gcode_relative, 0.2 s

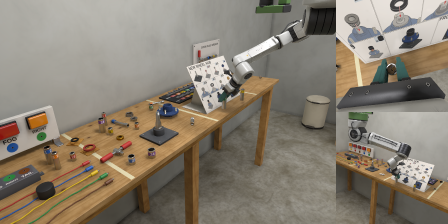R 798 -63 77, 58 2 -82, 4 -100 0, 25. Base. Camera -13 999 567, 72 -57 -40, -63 -77 -5

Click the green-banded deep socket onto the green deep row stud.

G91 G1 X0.6 Y-6.4 Z41.8 A0.0 B0.0 C0.0 S0.0
